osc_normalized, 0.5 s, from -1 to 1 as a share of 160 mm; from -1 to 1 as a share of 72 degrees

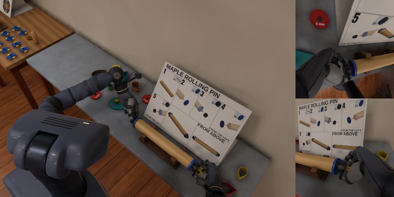R 470 -132 860, 9 71 -70, 99 1 14, 18, tips 15 23 124, 16 69 125, 6 44 71, -10 40 63, -21 39 57. L 470 228 858, -57 -71 -42, -58 -1 81, 19, tips 16 -23 124, 15 -69 125, 6 -44 71, -10 -40 63, -21 -39 57. Base. Camera 19 -274 1795, 48 44 -76, 68 -73 0

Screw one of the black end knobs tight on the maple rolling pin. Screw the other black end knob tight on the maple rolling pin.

[0.016, 0.006, -0.005, -0.002, 0.498, -0.001, 0.93, 0.000, 0.000, 0.000, 0.000, 0.000, 0.000, 0.000, 0.000, -0.028, 0.001, 0.004, -0.024, -0.005, 0.005, -0.015, -0.016, -0.002, 0.014, 0.003, -0.439, -0.002, 0.93, 0.003, -0.021, -0.004, 0.007, 0.021, -0.003, 0.000, 0.000, -0.023, 0.001, 0.002, -0.016, -0.003, -0.007, -0.014, 0.000, 0.000, 0.000]
